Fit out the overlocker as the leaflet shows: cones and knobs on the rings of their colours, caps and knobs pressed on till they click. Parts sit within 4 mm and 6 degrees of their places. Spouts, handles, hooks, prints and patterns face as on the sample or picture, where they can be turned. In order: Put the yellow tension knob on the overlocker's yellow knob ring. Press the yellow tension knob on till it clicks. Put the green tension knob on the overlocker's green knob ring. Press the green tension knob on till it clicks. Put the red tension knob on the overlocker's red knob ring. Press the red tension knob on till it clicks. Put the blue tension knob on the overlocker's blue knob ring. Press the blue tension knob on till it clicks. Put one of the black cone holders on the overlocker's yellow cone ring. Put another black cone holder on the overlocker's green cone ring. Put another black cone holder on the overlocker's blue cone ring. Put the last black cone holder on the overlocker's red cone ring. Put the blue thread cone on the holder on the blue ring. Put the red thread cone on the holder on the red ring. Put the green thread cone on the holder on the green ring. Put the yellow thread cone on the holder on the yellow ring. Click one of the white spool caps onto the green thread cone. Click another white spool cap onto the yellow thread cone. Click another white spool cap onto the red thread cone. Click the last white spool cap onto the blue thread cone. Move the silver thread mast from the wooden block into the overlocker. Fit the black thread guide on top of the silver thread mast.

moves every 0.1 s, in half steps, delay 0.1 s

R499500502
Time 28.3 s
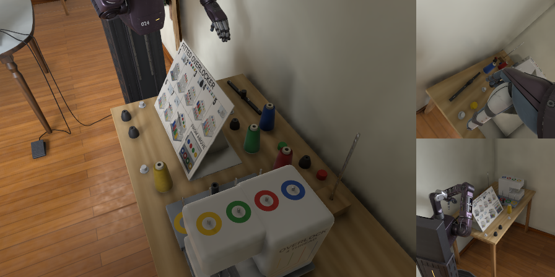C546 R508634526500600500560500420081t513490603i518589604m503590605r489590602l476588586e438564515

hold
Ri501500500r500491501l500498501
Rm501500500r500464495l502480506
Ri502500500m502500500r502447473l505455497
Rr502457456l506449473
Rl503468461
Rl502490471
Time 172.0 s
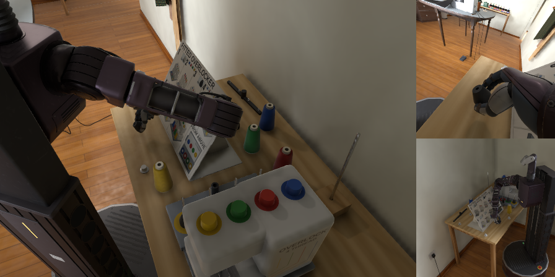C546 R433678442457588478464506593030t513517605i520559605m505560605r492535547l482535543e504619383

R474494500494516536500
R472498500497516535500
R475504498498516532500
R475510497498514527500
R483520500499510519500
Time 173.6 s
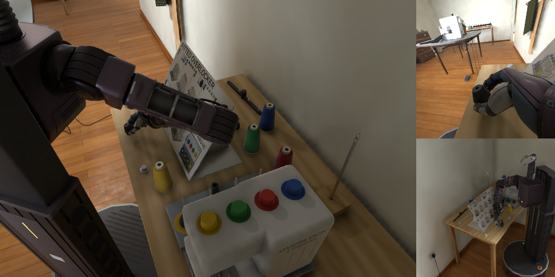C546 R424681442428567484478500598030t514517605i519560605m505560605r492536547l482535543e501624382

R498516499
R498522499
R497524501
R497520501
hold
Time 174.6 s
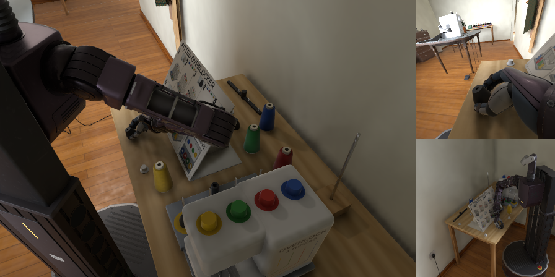C546 R424686441428567484478500598030t513517605i519559605m505560605r492536547l482535543e500626382

Rt500510498i500495499m500494498
Rt501500500i500501500m500499500
Rt501498500i500503500m500502500
Rt501497500i500505500m500504500
Rt501491500i500510500m500511500r500500501l500500501
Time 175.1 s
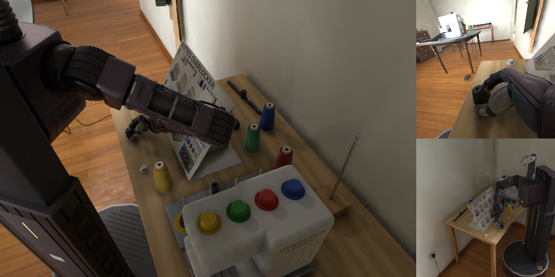C546 R424686441428567484478500598034t513514605i520561605m505562606r492536547l482535543e500626382

Rt500488500i500512500m500513500r500500503l500500503
Rt500492500r500498505l500499503
Rm500504500r500499503l501498505
R497500501r500498504l501498503
Rr500499504l500499502
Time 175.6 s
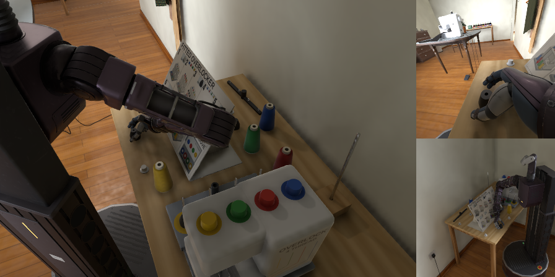C546 R424686441428567484478500598057t513504605i520574605m505575606r492535552l482534547e500626382

R497494501r500499503l500500502
R498480499
R498470499502500501500
R497466501
R497464501
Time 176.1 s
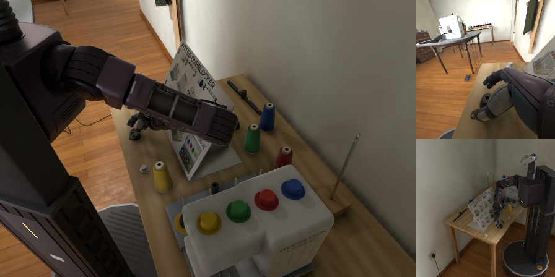C546 R424682441428567484478500598058t513504605i520574605m505574606r492533555l482533550e501624382

R497464501
R497466501
R497468501
R497474501
hold
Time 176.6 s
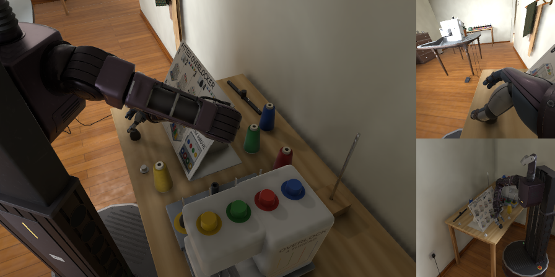C546 R424674442428567484478500598058t513504605i520574605m505574606r492533555l482533550e503621380

R497494501
hold
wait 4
R496500499
hold
hold
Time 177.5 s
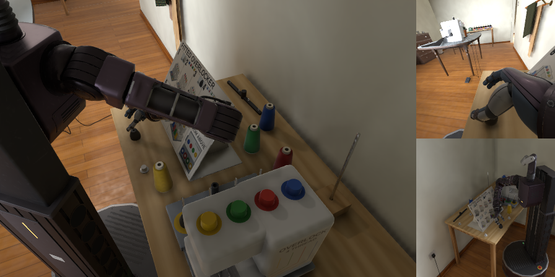C546 R424673441428567484478500598058t513504605i520574605m505574606r492533555l482533550e503620380

R497500501
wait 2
R498500499500498494500t500504500i500497500m500498499
R499498497502498486500t501521498i500489500m500490498r500501499l500500499e501498498
R501500498504500480500t500507500i500496500m500496499r500501500l500499500
R504502500505500478500t500497500i500502500m500501501r500500501
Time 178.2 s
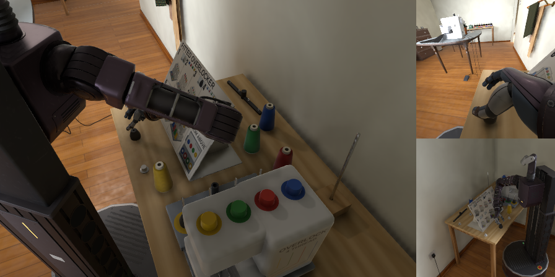C546 R424673441432572484478500597041t513515604i520568605m505569604r492534555l482533550e503620380

R504500500507500473500i500505500m500504501l500500501
R504496500509500467500
R504496500509500467500
R504500500507500473500
R502510501503500482500
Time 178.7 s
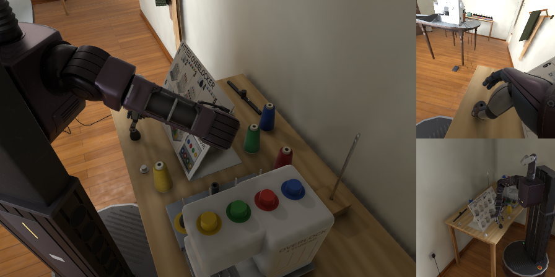C546 R427673441452587490478499597052t513507605i520572605m505572605r492534556l482533550e502623378

R500518500502500490500
R498516499
R498510499501500498500
R497504501501500498500
hold
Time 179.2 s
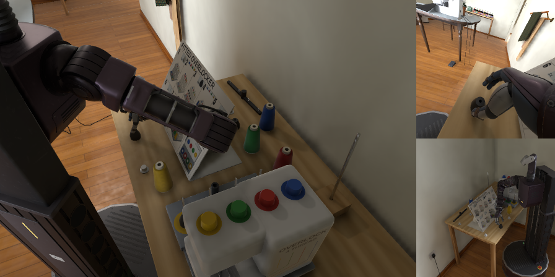C546 R427676441458590491478499598052t513507605i520572605m505572605r492534556l482533550e500625377

hold
R501522503498500499500
R501542503
R499546502
R499538502
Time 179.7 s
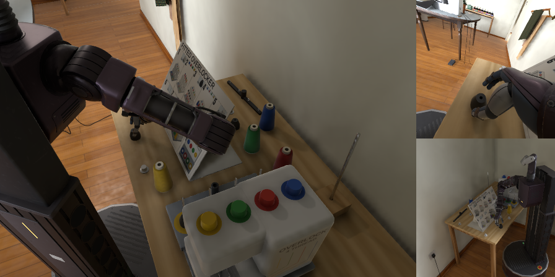C546 R427682441459591490478500598052t513507605i520572605m505572605r492534556l482533550e499627378

R500522500
R498510499
hold
hold
R499500502
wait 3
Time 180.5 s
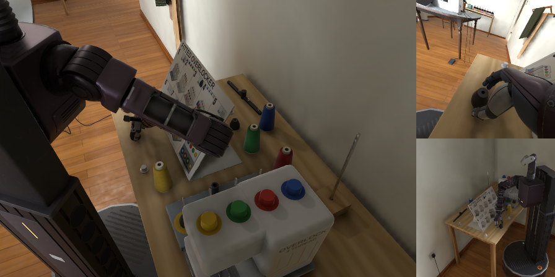C546 R428686441459591491478500598052t513507605i520572605m505572605r492534556l482533550e498629377

R497500501t500505500i500495500m500495500
hold
R497502501t500505500i500495500m500495500
Rt500504500i500495500m500495500
Rt500504500i500495500m500495500
Rt500504500i500495500m500495500
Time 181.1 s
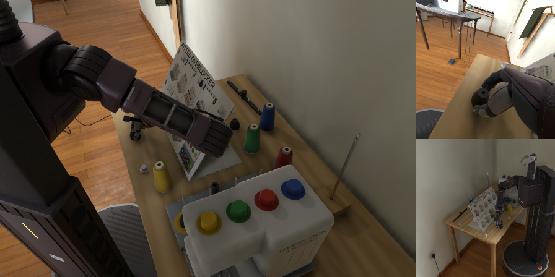C546 R427686442459591491478500598037t513514605i520564605m505564605r492534556l482533550e497630377

Rt500504500i500495500m500495500
Rt499504500i500495500m500495500
Rt499500500i500495500m500497500
Rt500503499i500499499m500499499
Rt501508498i500498499m500497498r500500499l501500499
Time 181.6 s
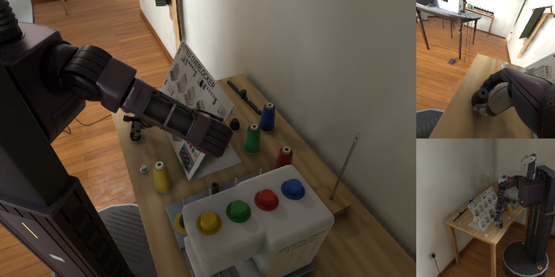C546 R427686442459591491478500598032t513515605i520558606m505560606r492534556l482533550e497630377

R499498502t501514497i500496499m500496498r500500497l501500498
R499494502i499495499m500494498
R500486500i499494499l501500498
R508468497500496500500r500500498l500500498
R523452492500494500500r500500498l500500498
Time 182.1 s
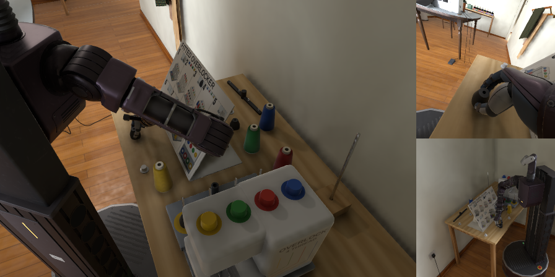C546 R428684441459591490478500597029t513518604i520559605m505560605r492534553l483533548e498629377

R546442482500488500500t500508499i499496499m500496499r500500498l500500498
R566436475500482500500r500500498l500500498
R574430467500476500500t501509499m500495499r500500498
R571428462498476499500t501511498i500495499r500500498l500501498
R566422460498474499500t501512498m499494499r500501498
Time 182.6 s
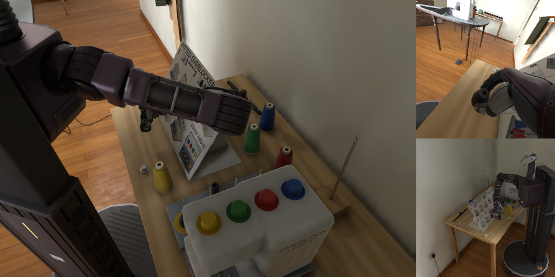C546 R442668435461591485464500593029t513518604i520558605m506559605r492533550l482533545e507608374

R558420459500474500500
R555416455499472502500t501513497i499494499m500493498l500501499
R552418452499472502500r499501499
R552420450499470502500
R554424446499468502500
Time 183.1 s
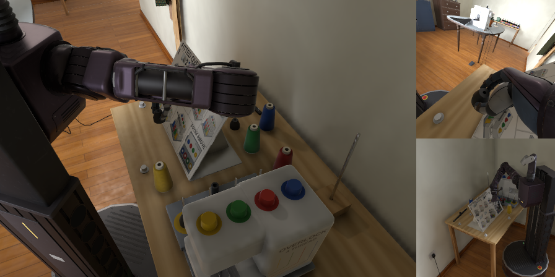C546 R458648423466591476443500582027t513519604i520558605m505559605r492535548l482535543e508582361

R557430443497466501500
R561436440497466501500e474466457
R567444436497466501500
R568452433497464501500
R565464436498466499500
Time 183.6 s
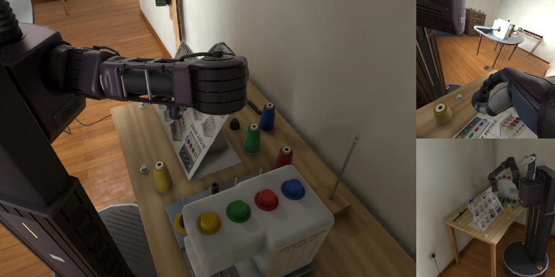C546 R474631408474591468423500563027t513519604i520558605m505559605r491535548l482535543e501569349

R561472440498468499500e486462497
R560480442497470501500e486422524
R565484440496468500500e483388558
R568488439496468499500e482384588
R572494434499464497500e484404604
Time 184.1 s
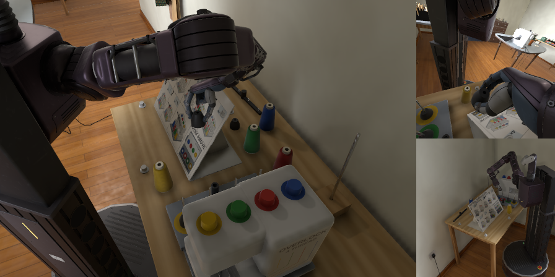C546 R491625391483591461408500540027t513519604i520558605m505559605r491535548l482535543e496554351

R574506433500464500500e496442600
R573524432500466500500e514486572
R563540439498470499500e526520538
R541552456498478499500e528536516
R520550476500488500500
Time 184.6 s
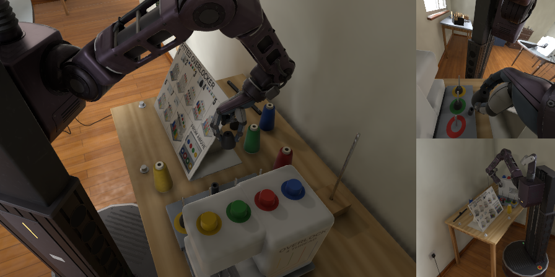C546 R510631375494591458401500513027t513519604i520558605m505559605r491535548l482535543e498544371

R506530491
hold
R497502501499498497500
hold
hold
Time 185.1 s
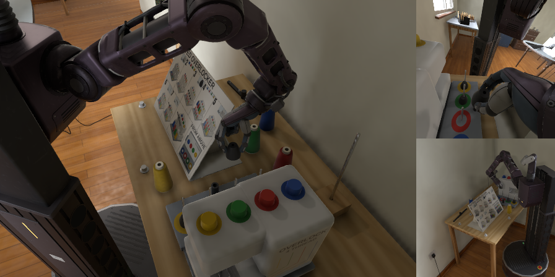C546 R511635373496591458401500510027t513519604i520558605m505559605r491535548l482535543e499547371

R497498501
B497496504
B490486515
B480473528
B473463537
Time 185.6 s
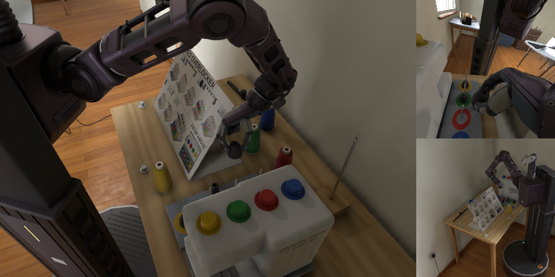C546 R515635374498590457400501506027t513519604i520558605m505559605r491535548l482535543e504547370

B470458542
B471459541
B476466535
B484477524
B493491510
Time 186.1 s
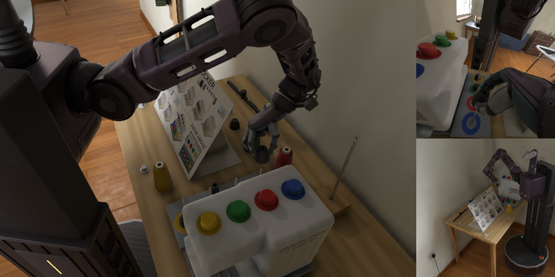C546 R530636371503591458400500493027t513519604i520558605m505559605r491535548l482535543e517547367

hold
hold
hold
hold
hold
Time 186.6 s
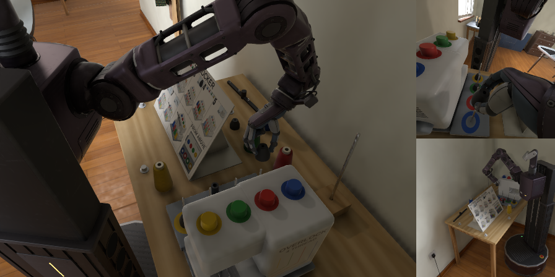C546 R529635371504591458400501492027t513519604i520558605m505559605r491535548l482535543e519547367

hold
hold
hold
hold
R476512490500510500500
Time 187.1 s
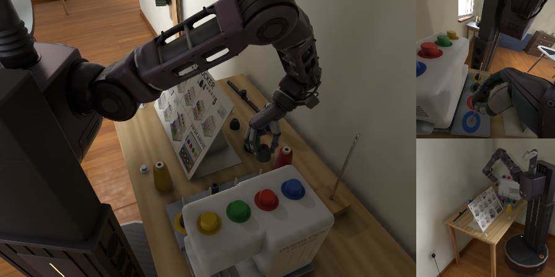C546 R530635371504591458400500492027t513519604i520558605m505559605r491535548l482535543e519547366

R456522479500518500500
R448528477500522500500
R460524484500520500500
R492516502500510500500
R523506517500496500500e511518512
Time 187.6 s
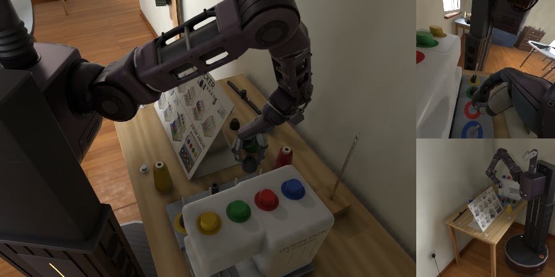C546 R521641367498591458400500506027t513519604i520558605m505559605r491535548l482535543e519547363

R540504523500484500500e514524516
R542506519500478500500e515528514
R530516512500482500500e514530511
R516524505500488500500
R505520503
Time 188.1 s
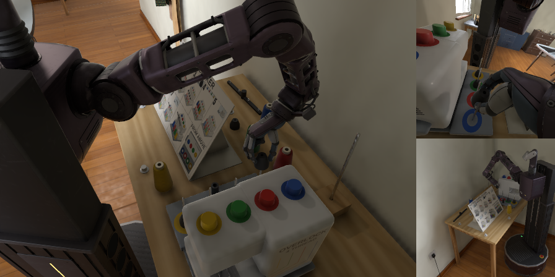C546 R530644371503591458400500494027t513519604i520558605m505559605r491535548l482535543e522552366

hold
R497502501
hold
hold
hold
R498502499506500506500
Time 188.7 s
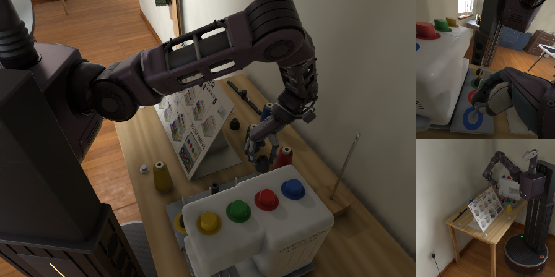C546 R530646371503591458400500492027t513519604i520558605m505559605r491535548l482535543e523555367

R497508498511500509500
R497514498509500508500
R497520498504500505500
R497524501
R497530501
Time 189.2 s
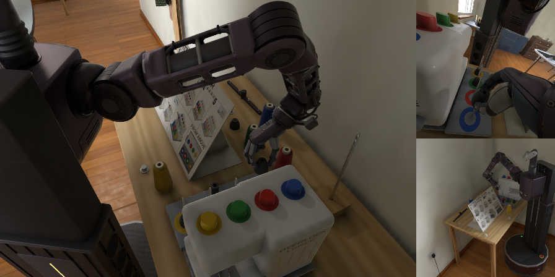C546 R530649371498593463400495492027t513519604i520558605m505559605r491535548l482535543e524558365

R497546501
R497562501
R499574502
R499578502
R497578501
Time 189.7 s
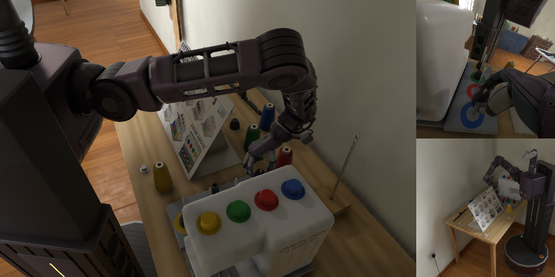C546 R530664371498593463400495492027t513518604i520558605m506559605r491535548l482535543e528574364

R498570499
R497554501
R497538501
R497520501
hold
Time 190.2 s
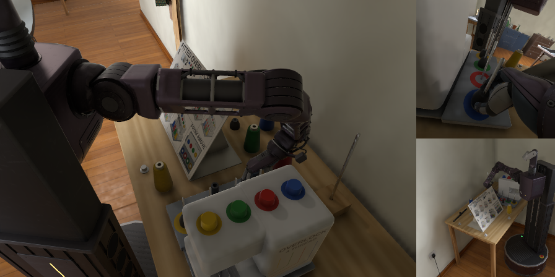C546 R530678371498593463400495492027t513518604i520558605m506559605r491535548l482535543e529587362

hold
R500500500t500509499i499495499m500495499r500501499
Rt500503500i500498500m500498500r500501500
Rt500499500i500501500m500501500r500499500
R497500501t500497500i500503500m500503500r500499500
Rt500495500i500505500m500505500
R498494499t499491500i500512500m500510500r500500503l500500501
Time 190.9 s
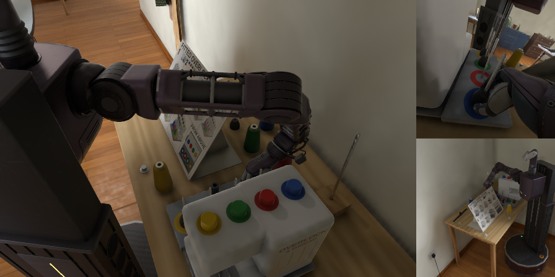C546 R530679371498593463400495492034t514515605i520561605m506562605r491535547l482535543e529587362

R498476499t499494500i500509500m500507500r500499503l500498505
R497454501t499497500r500501504
R499436502i500501500r500500505l500499502
R499424502l501500501e494426517
R497414501r500499503l501500501e487414518
